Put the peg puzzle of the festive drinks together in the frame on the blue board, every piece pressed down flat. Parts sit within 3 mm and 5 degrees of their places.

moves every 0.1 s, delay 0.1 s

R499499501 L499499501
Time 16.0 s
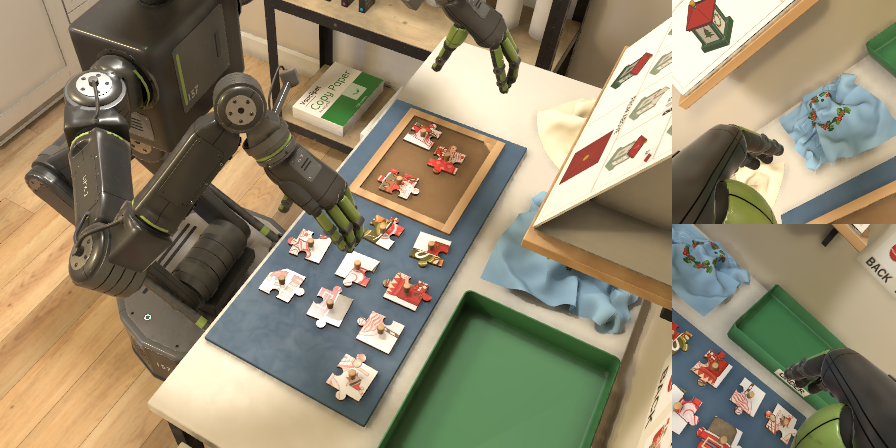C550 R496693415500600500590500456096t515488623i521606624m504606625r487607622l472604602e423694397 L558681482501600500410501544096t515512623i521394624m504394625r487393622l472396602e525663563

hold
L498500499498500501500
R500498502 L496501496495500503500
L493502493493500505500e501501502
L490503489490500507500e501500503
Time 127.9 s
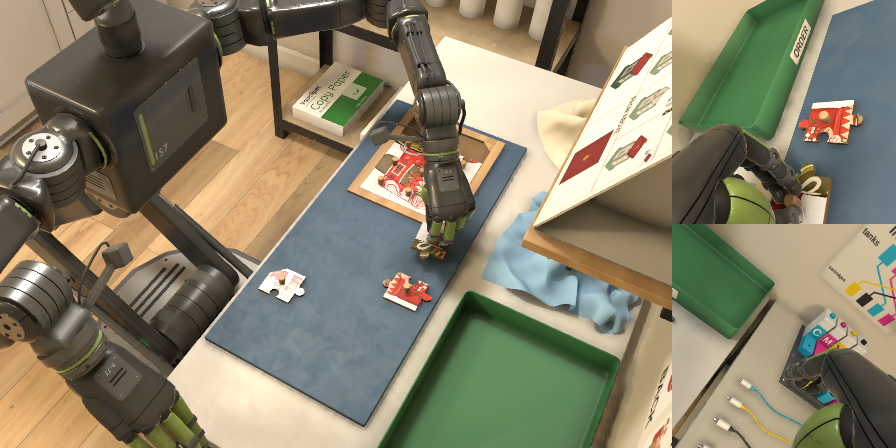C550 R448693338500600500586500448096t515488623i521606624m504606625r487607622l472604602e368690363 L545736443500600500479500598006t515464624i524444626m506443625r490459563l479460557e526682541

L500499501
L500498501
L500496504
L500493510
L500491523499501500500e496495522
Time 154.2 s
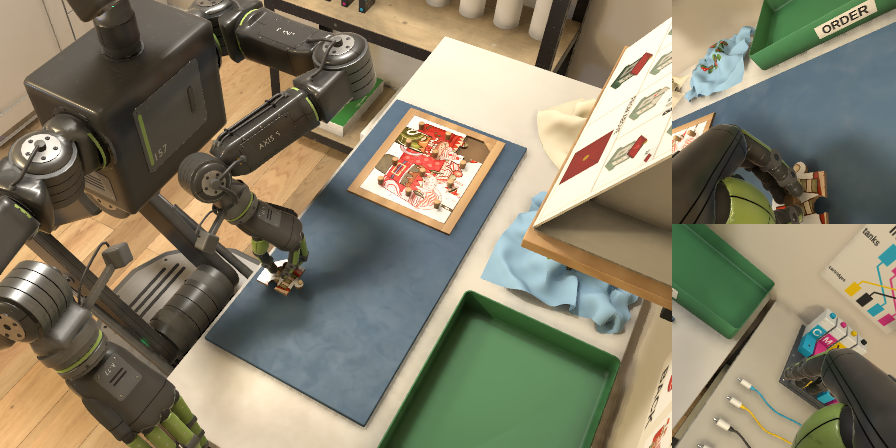C550 R448693338500600500586500448096t515488623i521606624m504606625r487607622l472604602e369690363 L479736424500600500400500508005t515465624i524446626m506444625r490460563l479461557e506676481

L506493507500505500500
L516491515500509500500e515488523
L525491524499514500500e520477538
L533492531499516500500e526480552
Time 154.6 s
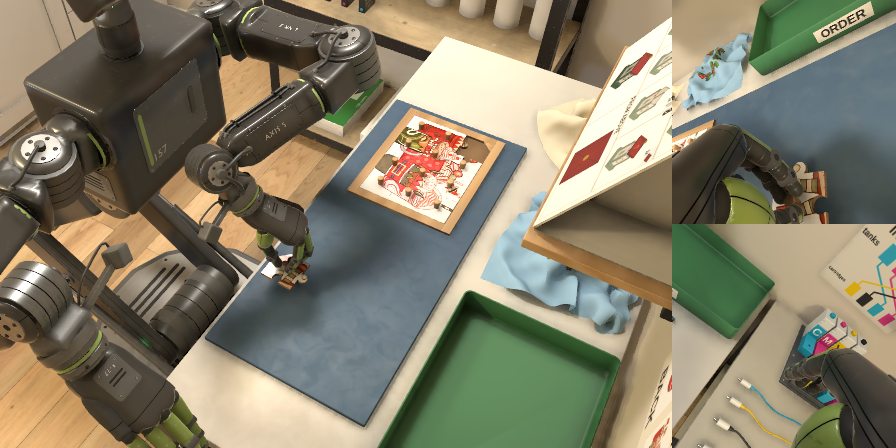C550 R448693337500600500586500449096t515488623i521606624m504606625r487607622l472604602e369691363 L484733428500600500402500518005t515465624i524446626m506444625r490460563l479461557e512670491

L537494535499517500500e527491560
L539497536499517500500e526503566
L539498536499517500500e522512570
L539499536500516500500
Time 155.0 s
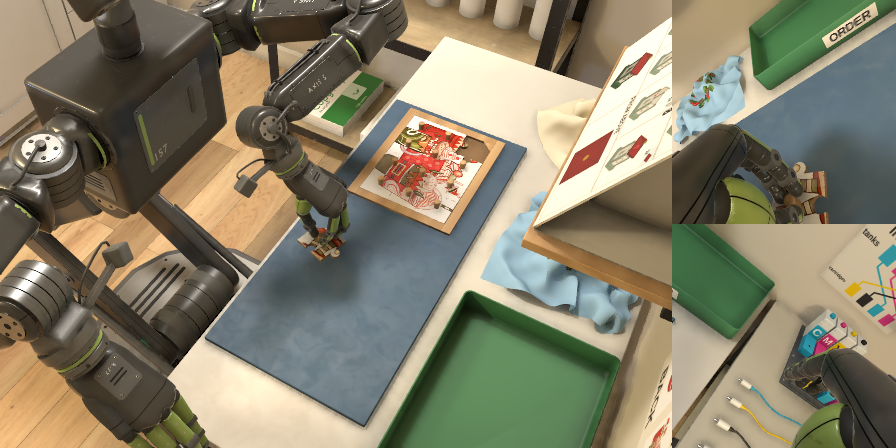C550 R448693338500600500586500449096t515488623i521606624m504606625r487607622l472604602e369691363 L500731442500600498410501543005t515465624i524446626m506444625r490460563l479461557e523670520

L539499536499516500500
L539499536499517500500
L539499536499517500500
L539499536499517500500e485510564
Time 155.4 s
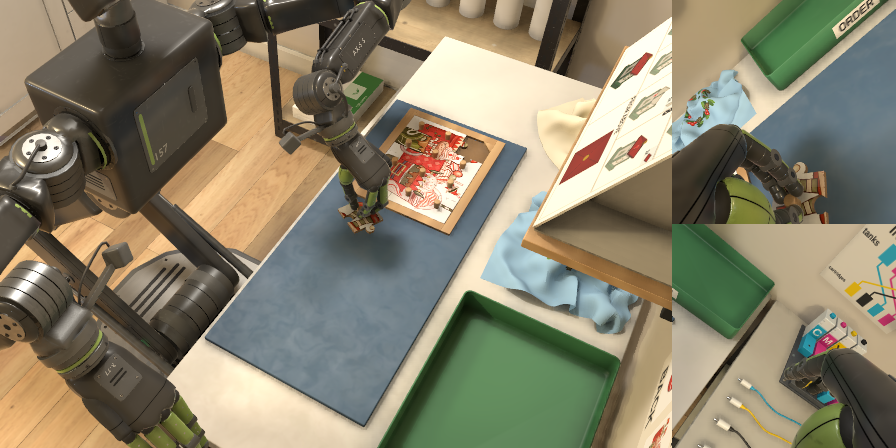C550 R448693338500600500586500448096t515488623i521606624m504606625r487607622l472604602e369691363 L517731457499600498423501564005t515465624i524446626m506444625r490460563l479461557e524677551

L539499536499517500500
L539498536499517500500
L540499537499517500500
L540500536499517499500
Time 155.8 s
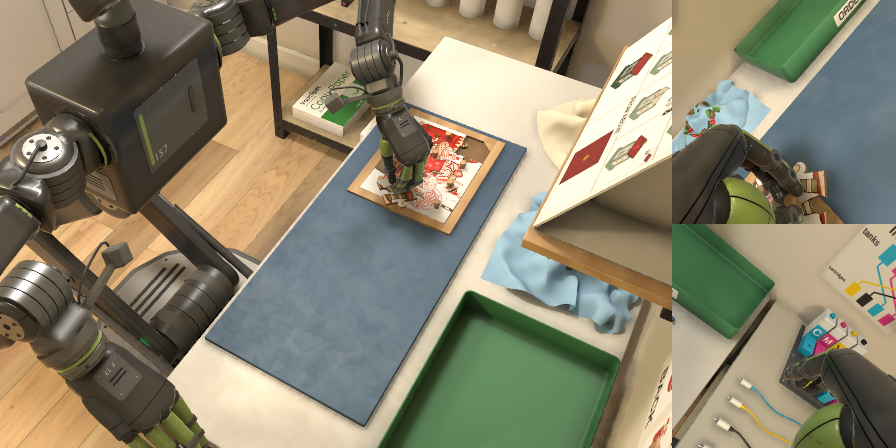C550 R448693338501600500586500449096t515488623i521606624m504606625r487607622l472604602e369691363 L535731472498600497442501581005t515465624i524446626m506444625r490460563l479461557e516682573

L540500536500517499500
L539499536500517500500
L539499536499517500500
L539500535499518500500e501503499
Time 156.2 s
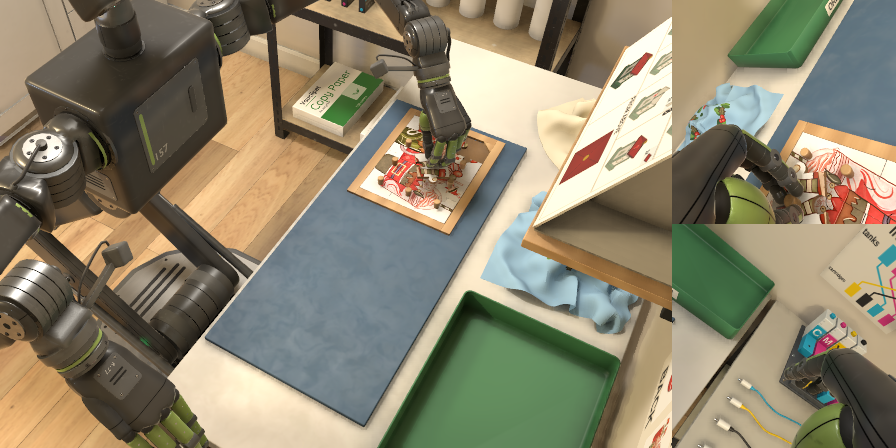C550 R448693338501600500586500449096t515488623i521606624m504606625r487607622l472604602e369691363 L552731488496600496464502593005t515465624i524446626m506444625r490460563l479461557e512686580

L538502534500518500500e505500493
L535505531500517500500
L529509527500517500500
L519510518500517500500
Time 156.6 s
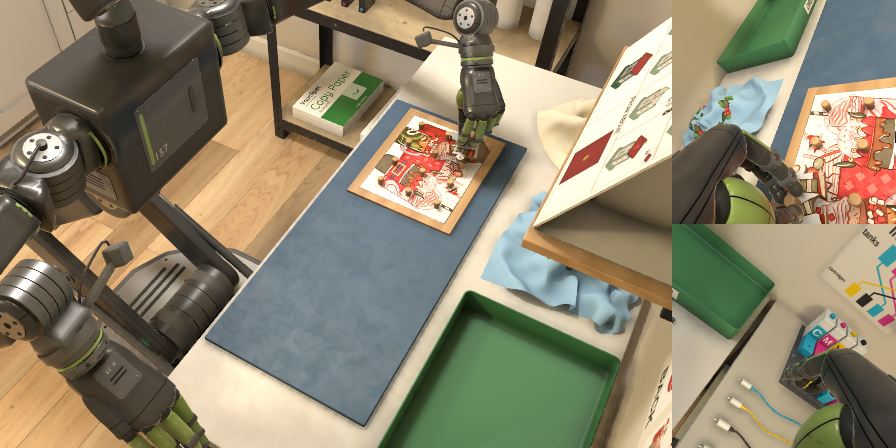C550 R448693338500600500586500449096t515488623i521606624m504606625r487607622l472604602e369691363 L568733502495600497489503599005t515465624i524446625m506444625r490460563l479461557e515687575

L510510509500516500500
L503508503500511499500
L500506501500506499500
L499503501500503500500
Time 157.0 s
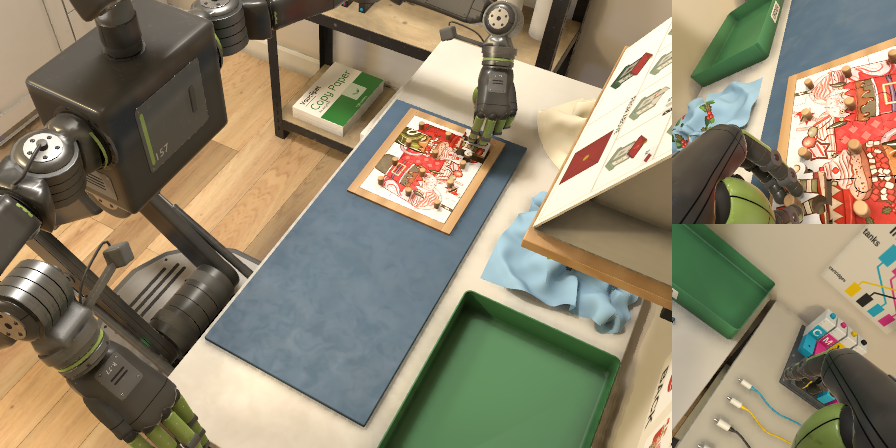C550 R449693338500600500586500448096t515488623i521606624m504606625r487607622l472604602e369691363 L572737505494600497508503600005t515465624i524446625m506444625r490460563l479461557e518689570

hold
hold
hold
L499500499505501497500
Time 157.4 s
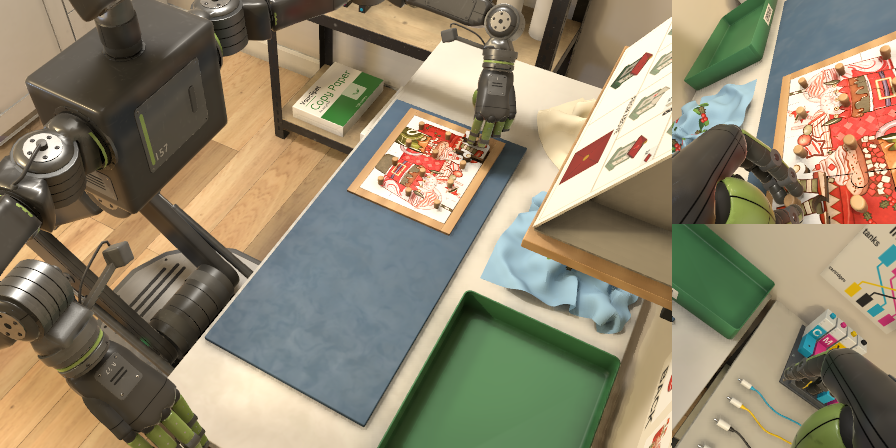C550 R448693338500600500586500448096t515488623i521606624m504606625r487607622l472604602e369691363 L572738505494600497510503599005t515465624i524446625m506444625r490460563l479461557e518690570

L499501498509501495500
L499501498507500496500
L499502499
L499502500
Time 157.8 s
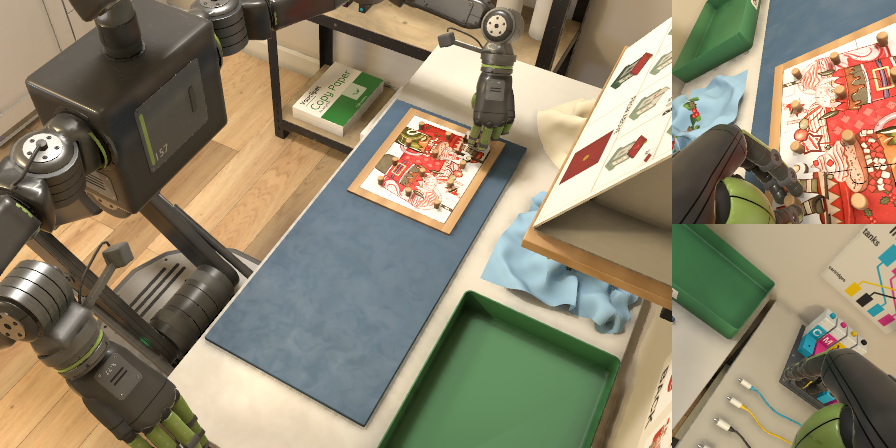C550 R448693338500600500586500448096t515488623i521606624m504606625r487607622l472604602e369691363 L573739505499600507511494599005t515465624i524446625m506444625r490460563l479461557e519688569

L499502501
L500501501500501500500
L501500501
L500499501498500501500
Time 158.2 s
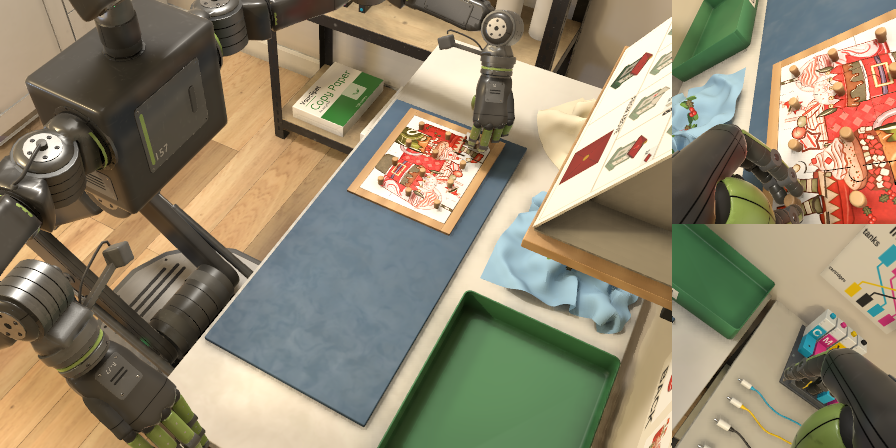C550 R448693338500600500586500449096t515488623i521606624m504606625r487607622l472604602e369691363 L573740505499600507512493599005t515465624i524446625m506444625r490460563l479461557e519689569

L500499502496500502500
L500501503495500502500
L500501502495500503500
L500501502496500502500
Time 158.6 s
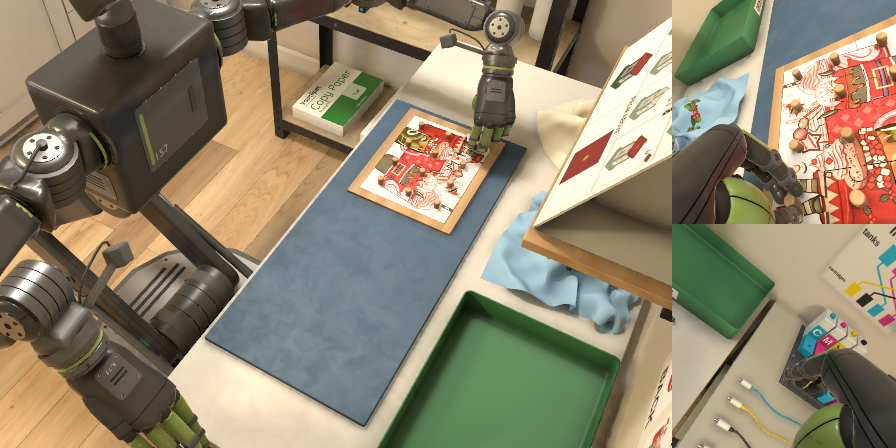C550 R448693338500600500586500449096t515488623i521606624m504606625r487607622l472604602e369691363 L573741505495600500512500599005t515465624i524446625m506444625r490460563l479461557e519690569

L500501501497500502500
hold
hold
hold
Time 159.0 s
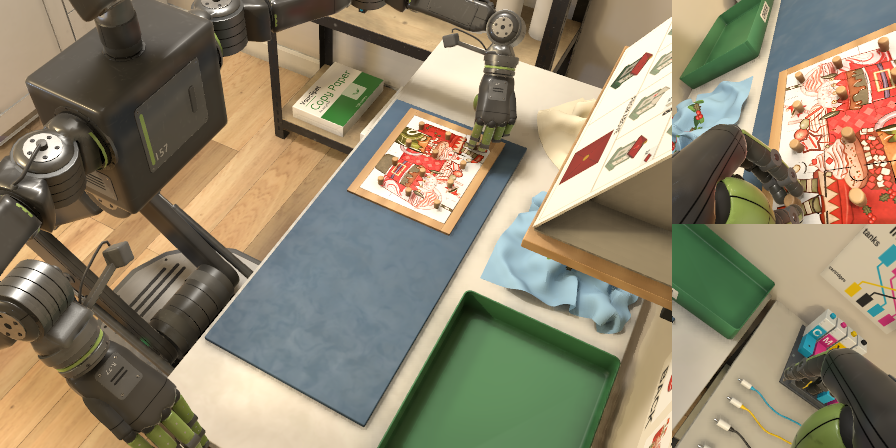C550 R448693338500600500586500449096t515488623i521606624m504606625r487607622l472604602e369691363 L573741505493600497511503599005t515465624i524446625m506444625r490460563l479461557e519691568

L498500501499500498500
L498501501499500497500t501498500m500501500
L499500501499500498500t500499500i500501500
L499498501t500501500i500499500m500499500
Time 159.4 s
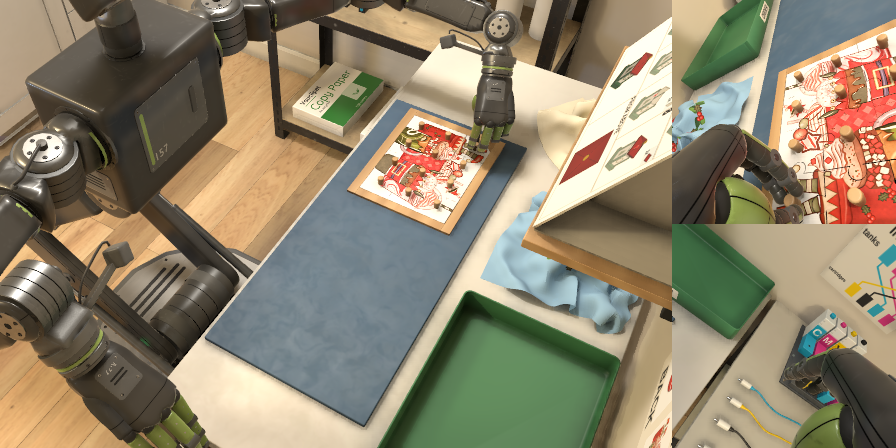C550 R448693338500600500586500449096t515488623i521606624m504606625r487607622l472604602e369691363 L573741505496600496512504599005t515465625i525446626m506444625r490460563l479461557e518691570

Lt500503500i500496500m500496500
L500498501t500505500i500494500m500494500
Lt500510500i500487500m500490500r500500501l500500501
Lt500507500r500500502l500500502
